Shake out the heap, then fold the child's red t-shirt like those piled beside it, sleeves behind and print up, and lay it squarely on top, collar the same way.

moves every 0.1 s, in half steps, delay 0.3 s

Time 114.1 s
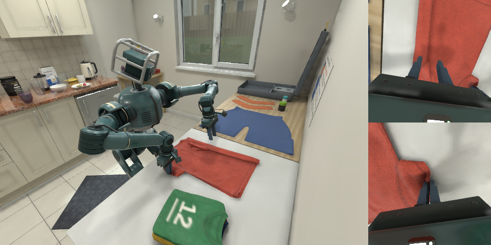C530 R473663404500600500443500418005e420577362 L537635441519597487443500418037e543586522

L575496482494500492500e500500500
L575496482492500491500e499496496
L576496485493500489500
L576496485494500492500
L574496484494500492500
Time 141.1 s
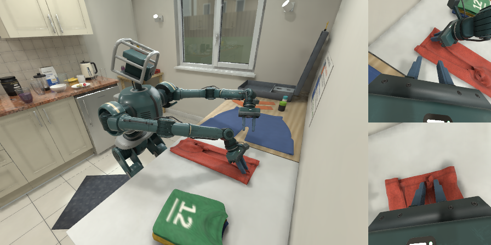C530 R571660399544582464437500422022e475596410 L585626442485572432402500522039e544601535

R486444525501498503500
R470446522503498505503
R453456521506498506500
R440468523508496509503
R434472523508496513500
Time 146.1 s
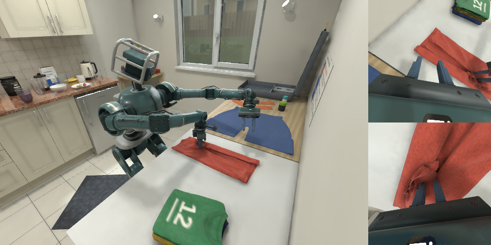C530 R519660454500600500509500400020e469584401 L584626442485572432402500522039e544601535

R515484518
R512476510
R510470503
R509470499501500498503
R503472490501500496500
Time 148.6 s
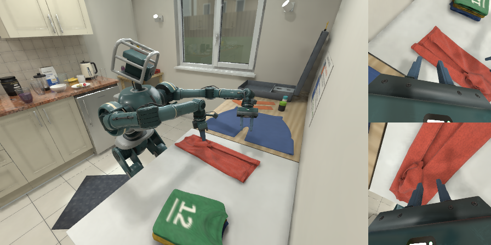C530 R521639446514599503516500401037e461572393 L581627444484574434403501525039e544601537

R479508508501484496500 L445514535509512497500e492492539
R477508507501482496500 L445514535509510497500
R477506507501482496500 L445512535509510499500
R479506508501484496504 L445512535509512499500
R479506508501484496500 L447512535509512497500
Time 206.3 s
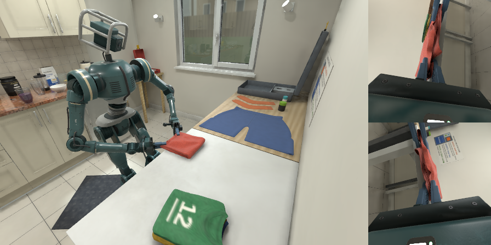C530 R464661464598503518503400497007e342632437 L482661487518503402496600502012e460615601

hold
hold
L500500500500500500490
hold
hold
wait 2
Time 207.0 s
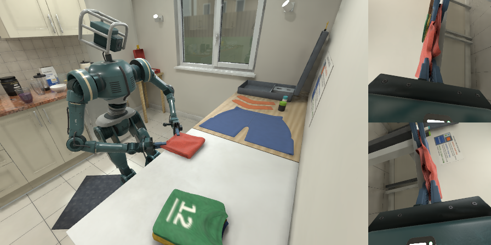C530 R464661464598503518503400497007e342632437 L482661487518503402496600502005e460615601

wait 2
R500490500503500503500 L500490500503500503500
R500478500506502508500 L501478498506500508500
R501468498508502513500 L503470499510500514500
R503460497512500516500 L503464497513502517500
R506460496515500519500 L505464497515502519500
R505462497514500521500 L505464497514500521500
R503464497514500521500 L505466497514500521500
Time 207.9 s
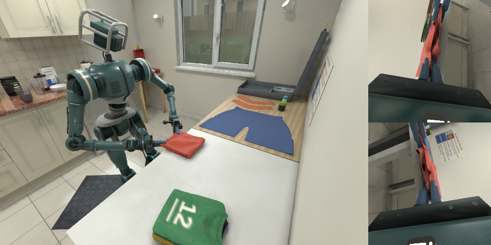C530 R464657464598508517509401493007e339633440 L483657487518508402490599506005e461612603

R504464495516502522500 L506466496514502521500
R506466496516502522500 L506468496514502521500
R506466496514500521500 L504468495516500522500
R506466496514500521500 L504468495516500522500
R506466496514500521500 L506468496514502521500
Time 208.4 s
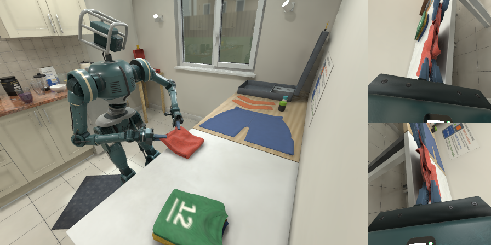C530 R465646463595525519528406480007e338637456 L484648486513524404471594520005e466604607

R508466494514500521500 L506468496514502521500e536458493
R509466492514502521500 L506468494516500522500e530464491
R506466494516502522500 L504470493515500524500e525472489
R506466494516500522500 L506470494514502523500
R506466494514500521500 L506470494514502521500
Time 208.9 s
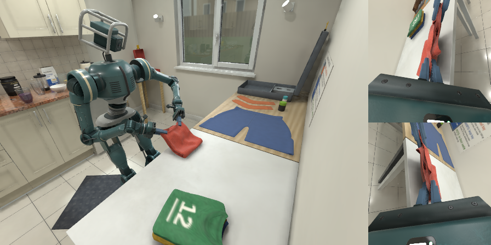C530 R467637462588541523546418468007e348639460 L486639485506540408453582532005e472596607

R508466494514500521500 L506468494514502521500
R508466494514500523500 L504466493514500521500
R507466492514500523500 L505468491514500521500
R507466490514500521500e565482481 L505468491516502522500
R507466490514500521500 L505468491516502522500
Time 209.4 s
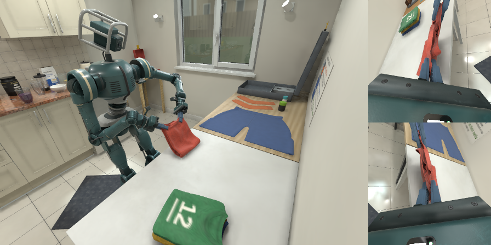C530 R469628460579554528561434456007e363638456 L487630483495552415438565543005e478590603

R507466490516500522500e556472463 L505468491514500521500
R507466490516500522500e548466448 L506466489514500523500
R506466487514500521500e543462444 L506466489514500523500
R504464487514498521500e540460446 L504468489514500521500
R502462486514498521500e538458447 L500464487514500521500
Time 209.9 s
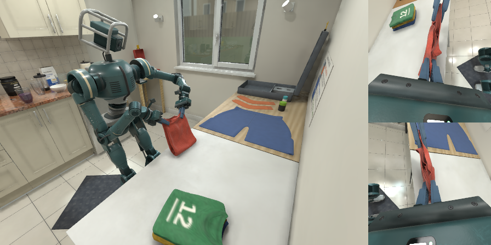C530 R471618457566565536573455448007e380632449 L489622481483561423427545551005e483589597

R500462485512500521500e533456450 L498462487515500519500
R497458482513500519500e526456452 L495460484513500517500
R494456479512500516500e520454450 L492458480512500516500
R490454478510500516500e515454452 L488456477512500516500
R488456477510500516500e511454453 L486456477510500516500
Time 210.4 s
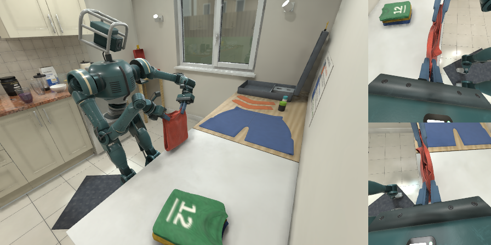C530 R472608453552572545580477444007e390621435 L490612477470566431420522555005e488587587

R487456475510500514500e506454456 L486456477510500514500
R483456474509500511500e501456458 L485456476509500511500
R481456473e493458456 L481456475504500508500
R479458472e487462456 L477458474
R478460472502500501500e482462458 L478458472
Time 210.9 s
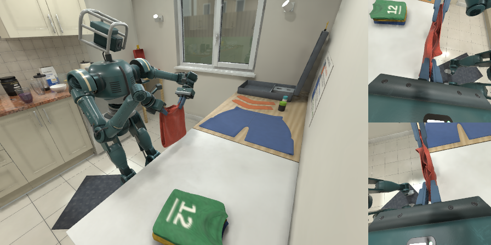C530 R469596447541574552582495442007e394609422 L487600471460568438418504557005e492584576

R478460472e479462460 L478460472
R478460472e479460462 L478462472
R477462474e477462465 L477462474
R481470479e481468473 L480468479
R486478485e487476481 L486478485
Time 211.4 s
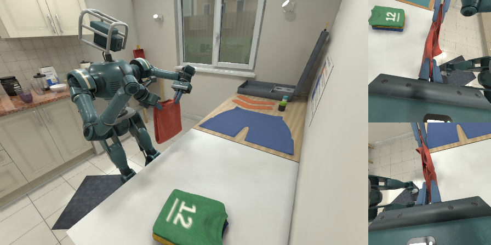C530 R464585439540574554581499442007e390598410 L481588464458567439418501557005e495579567

R494488492 L494490492
hold
L500500500
hold
hold
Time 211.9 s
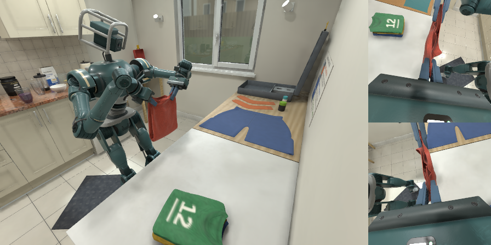C530 R460577434540574554582499442007e386591404 L477581459458567439418501557005e496576561

hold
hold
hold
hold
hold
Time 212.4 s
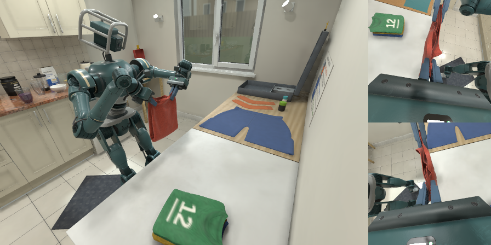C530 R460577434540574554582499442007e386591404 L477581459458567439418501557005e496576561

B502497501
B504494503
B506490505
B509486506
B511482507
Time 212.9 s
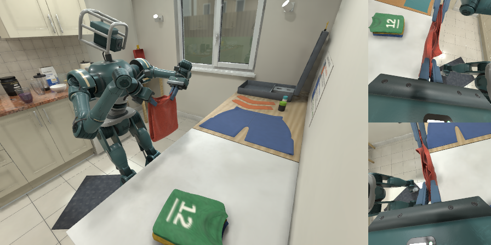C530 R460577434540574554582499442007e386591403 L477581459458567439418501557005e496576560

B513478509
B515475511
B517473512
B519471512
B520468513
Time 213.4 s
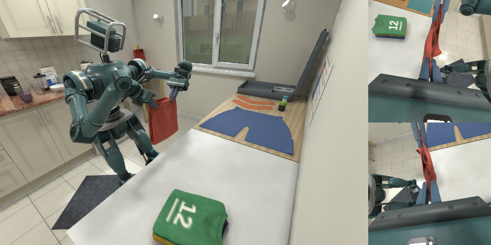C530 R461577426538574555583499444007e389591394 L478581451460567438416501555005e494576553

B521466515
B522464516
B524463516
B524463516
B524463516
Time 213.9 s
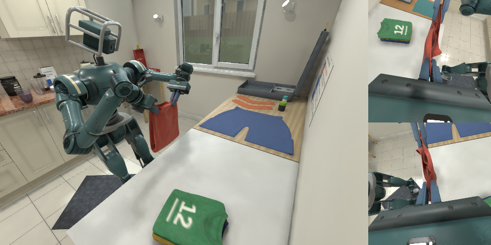C530 R465578411535574557586499448007e394591375 L480581437463567436414501551005e491576540

B523463516
R498500499 B523463516
B523464515
B522465515
B520467514
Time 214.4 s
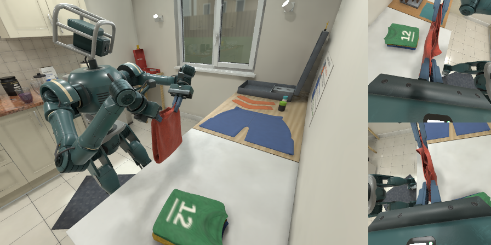C530 R471577392532574559589499454007e402591352 L484581419467567434411501545005e489576522

B519469513
B518472512
B516474511
B514477510
B512481508
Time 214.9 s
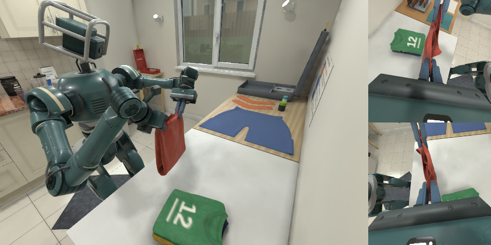C530 R476578376528574561591499459007e410591332 L488581403471567432408501540005e488576507

B510485507
B507488505
B505492504
B503496502
hold
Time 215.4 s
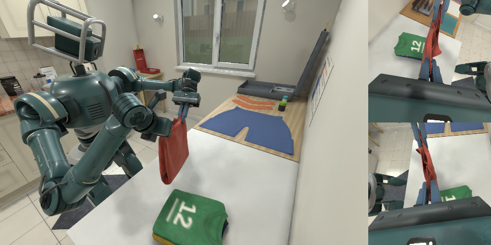C530 R481578365526574562593499462007e416591319 L492581393473567431407501537005e488576497

hold
hold
hold
hold
hold
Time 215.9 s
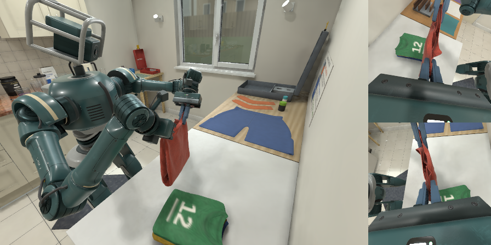C530 R482578364526574562593499463007e418591317 L493581391474567431407501536005e488576495

R494500492 L494500492
R488500484e481494481 L488500484
R481500473e468486469 L481500473
R475500467e461484464 L477500467
R474500464e457482463 L474500464
R476502465e457480465 L476500465
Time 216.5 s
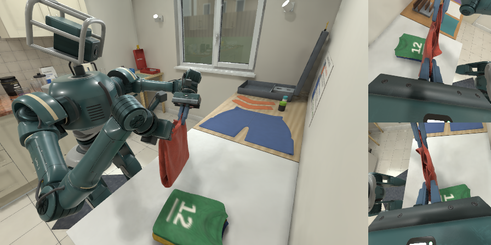C530 R481578362526574562593499463007e416590315 L492581390474567431407501536005e488576494

R476500463e457480470 L474502464
R474500462e461490477 L474502464
R474502464e466496483 L474500464
R474502464 L476500465
R476500465 L476500465
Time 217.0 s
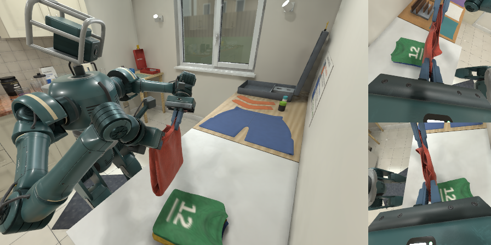C530 R474578352526574562593499463007e404585306 L485582380474567431407501536005e489575486

R474502464 L476500465
R474502464e465490485 L476502465
R476500465e462480481 L476502465
R482500471e469482486 L479500472
R486500479e481494494 L487500481
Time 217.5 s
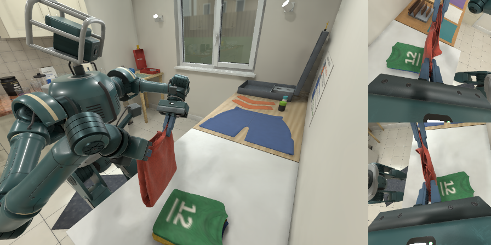C530 R467578342526574562593499463007e395585301 L478582370474567431407501536005e490575477

Re492498498 L495500490
L499500497
hold
hold
hold
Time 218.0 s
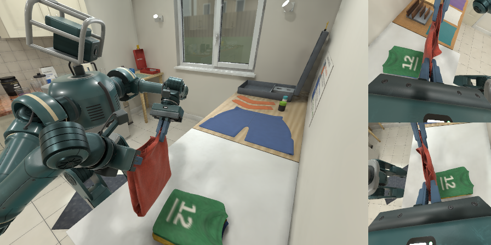C530 R462578336526574562593499463007e388582298 L473582364474567431407501536005e490574471

hold
L500500500
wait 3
R499504502 L500504500
R497516501e500516500 L500516500e500516500
R498532499e502534501 L500532500e500532500
R501546498e500544500 L500546500e500544500
R502552501e498546499 L500552500e499548502
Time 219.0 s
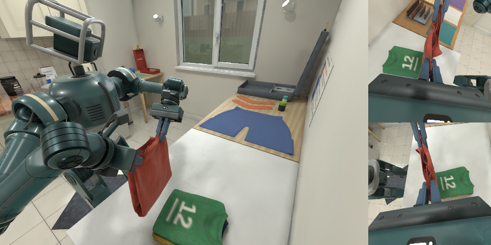C530 R462579336526574562593499463007e388582298 L473583364474567431407501536005e490574471

R500550500e498546499 L500552500e499548502
R500548500e500546500 L500546500e500546500
R500544500e502546501 L502544501e500546500
R500534500e506540500 L500534500e501540498
R500520500e506528500 L500520500e501526498
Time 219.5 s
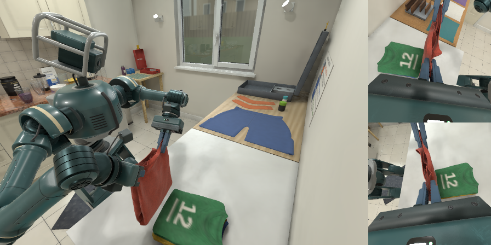C530 R462592336526574562593499463007e387593298 L473596363474567431407501536005e490586471

hold
hold
hold
hold
hold
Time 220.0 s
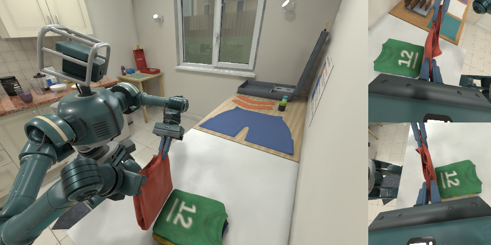C530 R463598336526574562593499463007e388602298 L473602364473567431407501536005e490594471

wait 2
R506504496 L507504498
R513508494 L514508494
R522512490 L521514488
R528516486 L528518486
R530518484 L530518484
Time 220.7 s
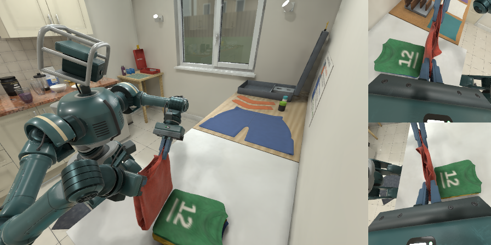C530 R463599335526574562593499463007e388602298 L474603363474567431407501536005e490594471

R530520486 L530518486
R529520488 L530520486
R530520486498500499500 L530520486
R530522486 L529520488
R529522488 L529520488
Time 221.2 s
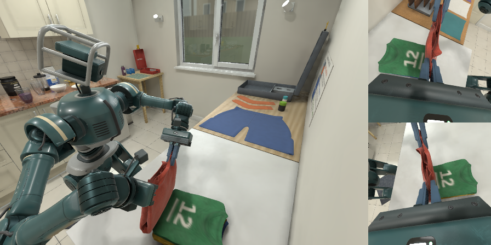C530 R471604332525574562593499463007e393603300 L482607360473567431407501536005e489596468

R529522488499500497500 L529522488499500497500
R529522488 L529522488
R529522488 L529522488
R528522490 L529524488498498499500
R528524490499500497500 L528526490499498497500
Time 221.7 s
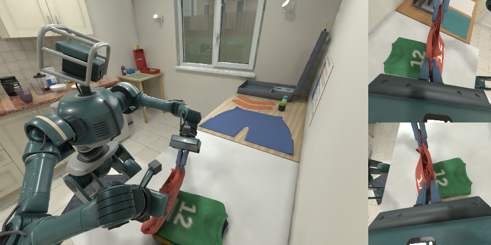C530 R479610328526574561593498463007e399604302 L490613356474567431407502537005e488598465

R528524490499500496500 L528524490
R526526490499500496500 L526524490499500497500
R526526490499500497500 L526526490499500497500
R526526490497500497500 L527526488499498496500
R526524490 L527526488
